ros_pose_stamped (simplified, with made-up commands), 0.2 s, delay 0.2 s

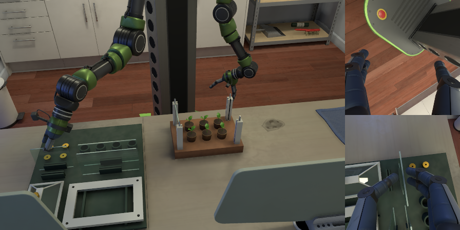R 339 -791 887, -36 -42 -83, -86 49 12, 15, tips 0 -17 146, 12 15 146, -12 16 147. L 78 217 562, -28 -19 -94, -77 -53 34, 126, tips 0 75 145, 12 -74 147, -12 -74 147. Base. Camera 1245 -815 1640, -67 39 -63, 52 85 -3
right_pose: {position: {x: 0.3390, y: -0.7915, z: 0.8874}, orientation: {x: 0.497, y: -0.819, z: 0.091, w: 0.273}}
right_gripper: {position: 0.0155}
right_thumb: {thumb_x: 0.0000, thumb_y: -0.0172, thumb_z: 0.1459}
right_index: {index_x: 0.0115, index_y: 0.0149, index_z: 0.1463}
right_middle: {middle_x: -0.0115, middle_y: 0.0158, middle_z: 0.1471}
left_pose: {position: {x: 0.0780, y: 0.2167, z: 0.5615}, orientation: {x: 0.872, y: -0.458, z: -0.080, w: 0.154}}
left_gripper: {position: 0.1261}
left_thumb: {thumb_x: 0.0000, thumb_y: 0.0752, thumb_z: 0.1454}
left_index: {index_x: 0.0115, index_y: -0.0741, index_z: 0.1465}
left_middle: {middle_x: -0.0115, middle_y: -0.0741, middle_z: 0.1465}
base: {forward: 0.0000, left: 0.0000, turn_left: 0.000}

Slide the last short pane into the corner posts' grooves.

right_pose: {position: {x: 0.3374, y: -0.7899, z: 0.8612}, orientation: {x: 0.495, y: -0.821, z: 0.085, w: 0.273}}
right_gripper: {position: 0.0154}
right_thumb: {thumb_x: 0.0000, thumb_y: -0.0173, thumb_z: 0.1459}
right_index: {index_x: 0.0115, index_y: 0.0150, index_z: 0.1463}
right_middle: {middle_x: -0.0115, middle_y: 0.0159, middle_z: 0.1471}
base: {forward: -0.0001, left: -0.0002, turn_left: 0.000}
